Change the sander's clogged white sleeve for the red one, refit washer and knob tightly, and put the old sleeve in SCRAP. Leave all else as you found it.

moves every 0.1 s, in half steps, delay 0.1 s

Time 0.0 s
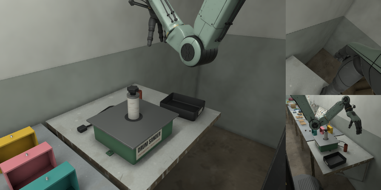C526 R520543496495600502556501583115t519487648i527625649m505626650r484626645e548535409

hold
R500494500
R500480500e500482500
R500464500e500464500
R500456500e500458500
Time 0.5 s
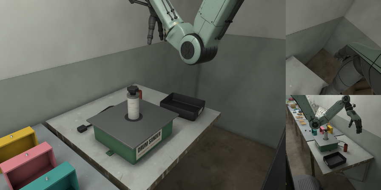C526 R520540496495600502556501583115t519487648i527625649m505626650r484626645e548534409

R500460500e500460500
R500470500e503464497
R500486500
hold
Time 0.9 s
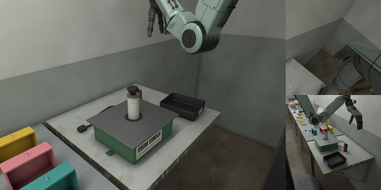C526 R520532496495600502556501583115t519487648i527625649m505626650r484626645e548525409

hold
hold
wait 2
Ri501500500r500492501
Ri502500500m501500500r500462497
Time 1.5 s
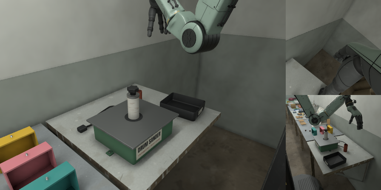C526 R520532496495600502556501583115t519487648i527625649m505626650r484626645e548524409

Ri503500500m502500500r502429468
Rm503500500r502438444
Rr504468442
hold
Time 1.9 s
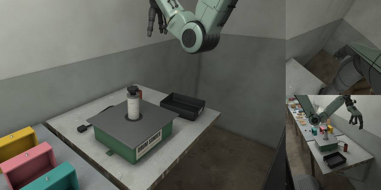C526 R520532496495600502556501583115t519487647i530625649m508626650r486551601e548524409

hold
Rr500500497
R493500490500498500500t500503501i500496501m500497500
R475502471501494501500m500498500r500500499
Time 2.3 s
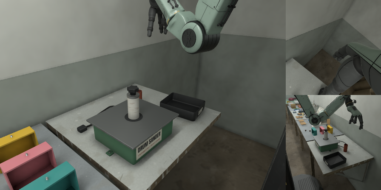C526 R519532496495600502556501583115t519487647i530625649m508626650r486549580e548524409

R458506448501490504500t500511503i500493502m500494501r500500497
R446508429502486507500t500501500i500498500m500498500r500499500
R436508419502482507500t500502500i500496500m500496500r500500501
R432510415502482507500t500503499i500494499m500494499r500500501
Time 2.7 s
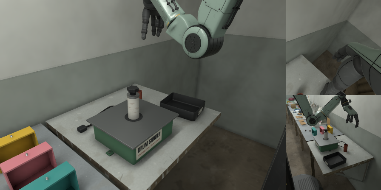C526 R509533484492600503548501588107t520493649i530618651m508621650r486548579e549527402

R432510415502482507500t500508500i500491500m500491500
R436510413502480507500t500510500i500490500m500489500
R440508412503480508500t500510500i500490500m500489500
R445508408502480510500t500510500i500490500m500489500
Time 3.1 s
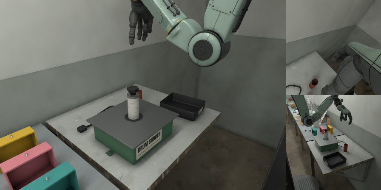C526 R494535465486599504535501594087t520502649i530607650m508609650r486549580e551529392

R452510403500480508500t500510500i500490500m500490500
R456512402502480507500t500510500i500490500m500490500
R461510399502480507500t500509500i500496500m500495500
R467510396500480508500t500502500i500496500m500495500
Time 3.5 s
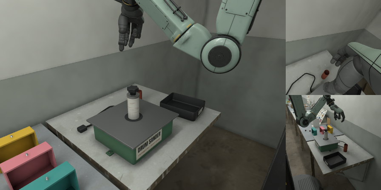C526 R483537443480598505520499598061t520515649i530594650m508596650r486549580e557531383

R474512394502478510500t500502500m500496500
R482512394500478508500t500503500
R488510394500478508500t500505499i500497499
R492512393500478508500t499500500i501500500
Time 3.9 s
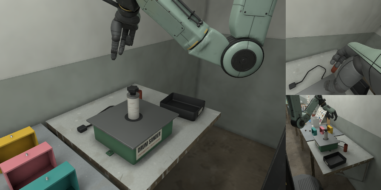C526 R478539419474596503505498600054t520519649i530592650m508592650r486549580e566532378

R498512393500478508500t499501500
R507512395500476508500i500501500
R512512401502478510500t500501500
R518512403500478508500
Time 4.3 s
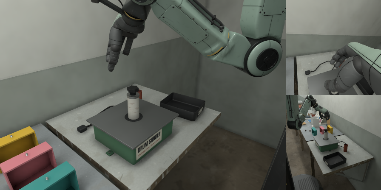C526 R478542396467594501488495599052t519520649i531591650m508592650r486549580e578532378

R522512408502478507500
R524512412502480507500
R524512415500480506500
R521510426499482504500
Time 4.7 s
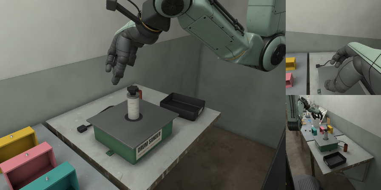C526 R483544375462592498474491596052t519520649i530591650m508592650r486549580e585530385

R515508445499486504500
R509506467499492501500
R504502487
hold
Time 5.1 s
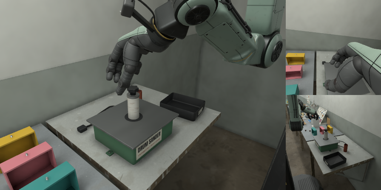C526 R486545365459591495466490593052t519520649i530591650m508592650r486549580e586530390

hold
hold
B499500496
B498500488
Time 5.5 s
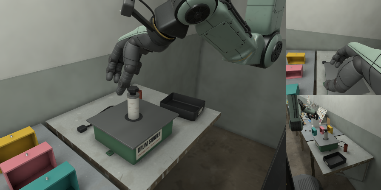C526 R486545365460591495466490593052t519520649i530591650m508592650r486549580e586530390

B496500477
B493500467
R501500501 B491500458
B490500450
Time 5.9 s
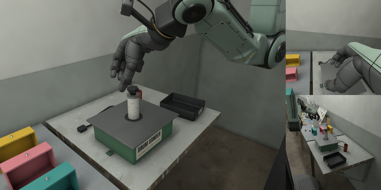C526 R488545373460591499475491596052t519520649i530591650m508592650r486549580e590530387

B489501444
B488501440
B488501439
B488501440
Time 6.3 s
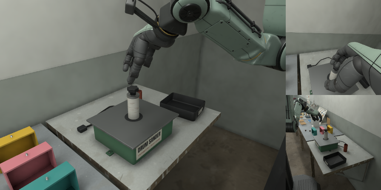C526 R494545385460591505491491599052t519520649i530591650m508592650r486549580e596530384

B488501442
B489501445
B490501451
B492500459
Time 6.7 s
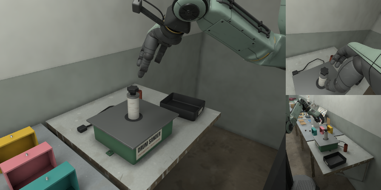C526 R503545397461591512508491599052t519520649i530591650m508592650r486549580e603530378

B493500468
B495500478
B498500488
R499500499
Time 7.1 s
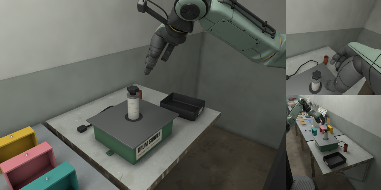C526 R508545402462591515517491598052t519520649i530591650m508592650r486549580e607530373

hold
hold
hold
hold
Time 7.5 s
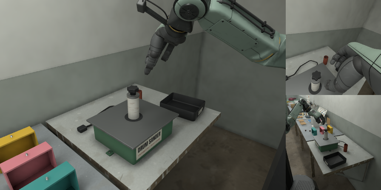C526 R508545402463591515517491598052t519520649i530591650m508592650r486549580e607530373

R493506504500494494500
R482516510497488489500
R473522516495484485500
R469526518497480480500
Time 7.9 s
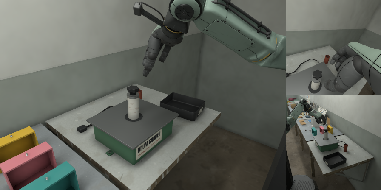C526 R505548403467594512511491599052t519520649i530591650m508592650r486549580e605530372

R466528518498478479500
R466530518497478477500
R465530519497478477500
R465532519497478477500
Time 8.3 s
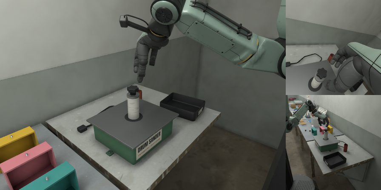C526 R498555407482598505492494600052t519520649i530591650m508592650r486549580e597531370

R471534516497480480500
R478536512497482483500
R486538506498486487500
R494534503498492493500
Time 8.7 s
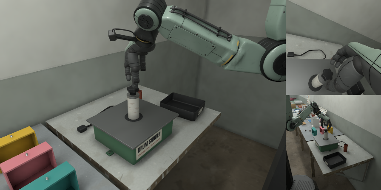C526 R493563410497600500477499597052t519520649i530591650m508592650r486549580e588532370

R500520500499496496500
hold
hold
R501510499t500502500i500498500m500498500
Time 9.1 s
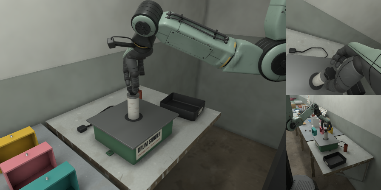C526 R493566410500600500474500597052t519520649i530591650m508592650r486549580e587532370

R501518499t500504500
Rt501515497i500493499m500493498r500500498
R500502500t500502500i500498500m500498500r501500500
Ri500496500m500496500r500500501
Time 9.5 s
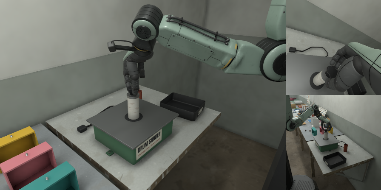C526 R493569410500600500474500597040t520527648i530586649m508587649r487549579e588532370

Ri500495501m500494501r500500501
Ri500491500m500491500
Rt501513498i500495499m500496499r500500498
R500500500t502527493i499491497m500492496r500500496
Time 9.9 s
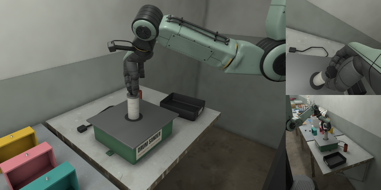C526 R493569410500600500474500597038t519525649i531581650m508581650r487549580e588532370

Rt504537488i498486495m499487494
Rt503535489i498485495r500500496
R499498501501496501500t503534489i498483495m499485494r500500497
R500498503501472501500r500500497
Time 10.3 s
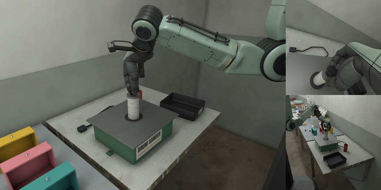C526 R493569410500600500474500597033t519529648i531581649m507581649r487549575e588532370

R500498503500446500500r500501497
R499498501500436500500m500486495r500501497
R499498501501438501500
R499498501500442503500i498485496r500501497
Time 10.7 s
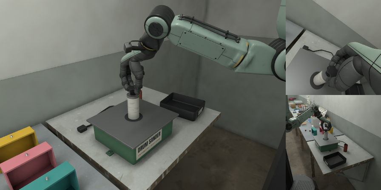C526 R493569410501600500439501579033t519529648i531581649m507580649r487550571e595532369

R499498501500444503500
R499498501501444501500t503532490m500487495r500501498
R499498501500444500500
R499498501499446501500
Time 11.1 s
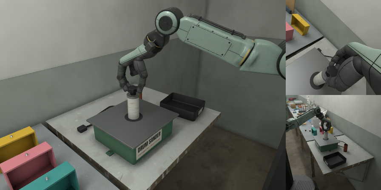C526 R493569410501600500411500546033t519529648i531581650m508581649r487551568e598531366

R499498501499446501500t502531491i498486496r500501499
R499498501500442500500m500488495
R499498501500440500500
R497498500499438501500t502530491
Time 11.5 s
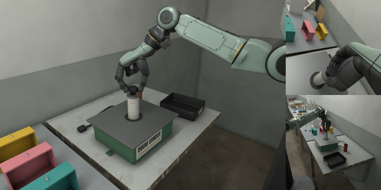C526 R493569410501600500400501505033t519529648i531581650m508581649r487552567e593532366

R497498500499446501500t501519496i499491498m500492498
R499498501500470500500t500503500i500499500m500499500
Rt501500500i500501500m500501500
Rt500500499
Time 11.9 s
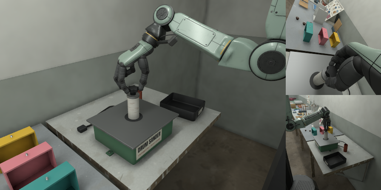C526 R493569410500600500403500474035t520527649i531582650m508581649r487552567e586532371

Ri500501500m500501500
Rt499500500m500501500
Rt499497500i500504500m500504500
Rt499496500i499506500m500506500r500498505
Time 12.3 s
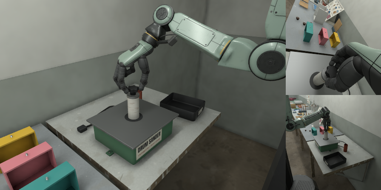C526 R493569410500600500403500474039t520526648i531583650m508583649r487552567e586532371

Rr500499506
Rt500499500i500502500r500499506
R503498497t500501500r500499506
R511496491500502500500r500499506
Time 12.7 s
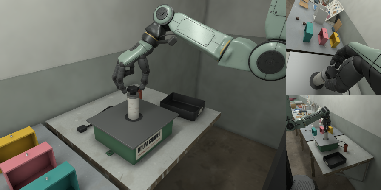C526 R493569410500600500403500474047t519522648i531589650m508589649r487550574e586532371

R504496496500504500500r500499505
R473498519500504500500
R447498535500504500500
R438500524500506500500
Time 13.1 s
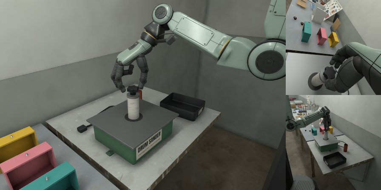C526 R490568412500600500403500477049t519521649i531589650m508589649r487549580e585532372

R442500500
R454498470499504501500t502507500
R476498450499506501500t504507500
R507498443t507506500
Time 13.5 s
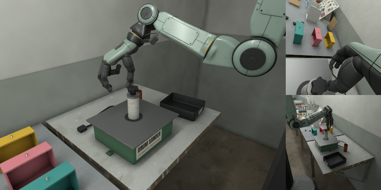C526 R479568411500600500402500480046t514523648i531589650m508589649r487549580e578531377

R534500453500504500500t508501501
R553502476500506500500t506496501
R558504503500506500500t503493501
R547504532500506500500t500490501
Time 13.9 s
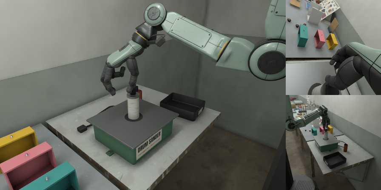C526 R486567403500600500401500484037t525533648i531589650m508589649r487549580e585532371

R526502550t496489501
R497500558500504500500t492491501
R468500550500504500500t491496500
R450502526501504499500t491502500
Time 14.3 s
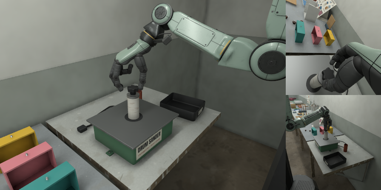C526 R488567414500600500401500488055t522515649i531589650m508589649r487549580e584532373

R446500498501504499500t494506499
R457498470500504500500t498509499
R476498450500504503500t502510500
R506498445500506500500t507508500
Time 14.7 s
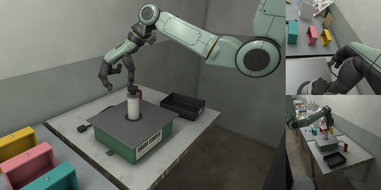C526 R479567412500600500400500490048t510521648i531589650m508589649r487549580e579532375

R533500451500506500500t510503501
R553504474500506500500t509496501
R561504503t506491502
R554502533500504500500t501487502
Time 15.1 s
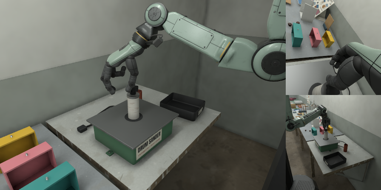C526 R485567404500600500400500494036t524534647i531589650m508589649r487549580e587532370

R538502545500504500500t497487502
R519504532499504499500t492491501
Rt493496500
R499500499t497501499
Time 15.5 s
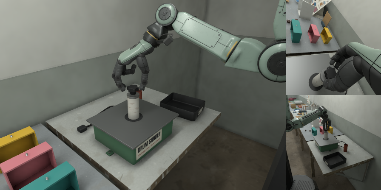C526 R492567411500600500400500497050t521520649i531589650m508589649r487549580e590532368

Rt499503499
R504498493500504500500t500504499
R511498486500518500500t500502500
R507498493500530500500
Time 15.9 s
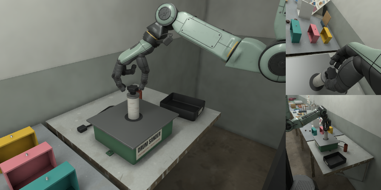C526 R492567409500600500400500500047t520523648i531589650m508589649r487549580e590532368

R488498530500534500500
R467500560501534501500
R454500556500534500500
R448500531500534500500t500505499
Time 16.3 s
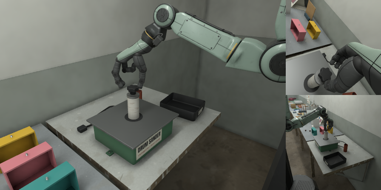C526 R488567418500600499404500529053t517517649i531589650m508589649r487549580e588532370

R448500500503534500500t502509499
R460498472503534500500t505509500
R486500454500534500500t508505501
R516500452500534500500t508500501
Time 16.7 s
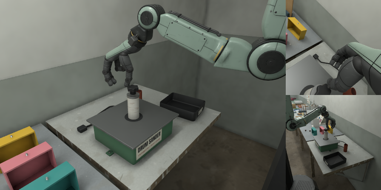C526 R479567416500600500413500550041t516529648i531589650m508589649r487549580e584532372

R542502465500536500500t506496501
R558502486500536500500t502492501
R562502513500534500500t498491501
R553502537500532500500t494491501
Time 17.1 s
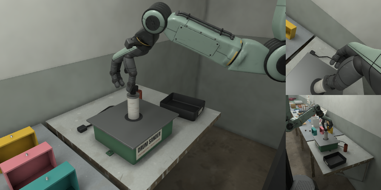C526 R488566410499600500430500572041t529528648i531589650m508589649r487549580e591532369

R534504557500534497500t491495500
R505502564500534497500t490502500
R476502554501534499500t493508499
R458500529501534499500t498512499
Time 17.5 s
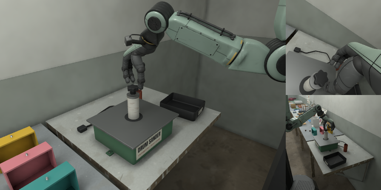C526 R493567421500600499451500587056t516514649i531589650m508589649r487549580e591532369

R452498498500534500500t504512500
R460500470500534500500t509507500
R485500449501534499500t509500501
R513500443501536499500t507495501
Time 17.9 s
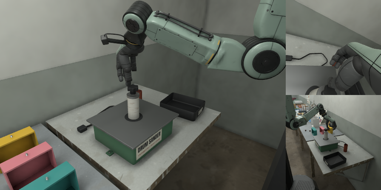C526 R485566419499600500478500598035t519534647i531589650m508589649r487549580e577532372

R543502450500536500500t503490502
R552502464499528499500t498489502
R535502484497514497500t494490501
Rt494495500
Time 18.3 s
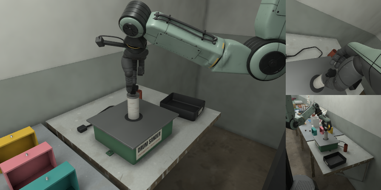C526 R492566411499600501498499600046t524524649i531589650m508589649r487549580e580532371

Rt496498500
Rt498502500
Rt500503500
hold
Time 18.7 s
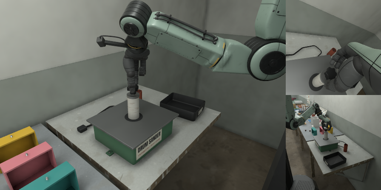C526 R493567411500600500499500600048t519522649i531589650m508589649r487549580e580532371

R500502497
R500506494500502500500
R499506496500522500500
R500502497500546500500
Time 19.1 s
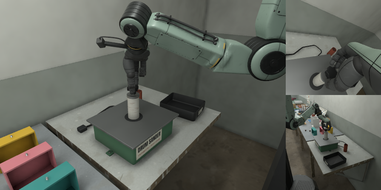C526 R493567410500600500502500600046t520523649i531589650m508589649r487549580e580532371

R499500499501540499500
hold
hold
Rt500502500i500499500
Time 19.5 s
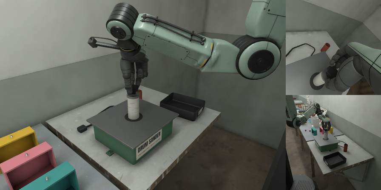C526 R492568410500600500524500597046t520523649i531589650m508589649r487549580e573531372

R501498501t500505500i500495500m500496501
Rt500506500i500492500m500493501
Rt500505500i500495500m500494500
Rt500500499i500495500m500495500
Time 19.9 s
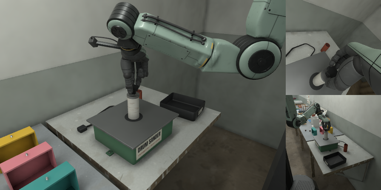C526 R493567410500600500523500597038t519527649i531583650m508584650r487549580e573531372

Rt501505499i499498500m500498499
Rt502519496i499492498m500492497r500500498
Rt503532491i498487496m499487495r500500496
R500500500500498500500t504537488i498484495m499484494
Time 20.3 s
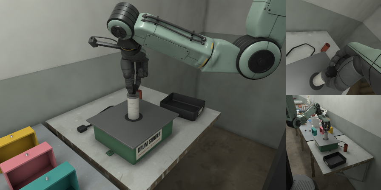C526 R493567410500600500523500597034t519528649i531581650m508581650r487549578e573531372

R500500500499470501500t503535488r500500497
R501498501499434501500t503534489i498484495r500500497
R501498501500420500500t503532490r500500497
R501498501501422501500t503531490i498486496m500485495r500500497
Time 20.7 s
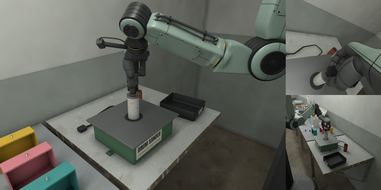C526 R493567410501600500483501599032t520529649i531580650m508581650r487549573e584532371

R500498500500426503500t502529491i498487496m500487495r500501497
R499498501500432503500t502528492i498488497m500488496r500501497
R499498501501440501500t502526493r500501497
R499496501501442501500t502526493i498489497m500489496r500501497
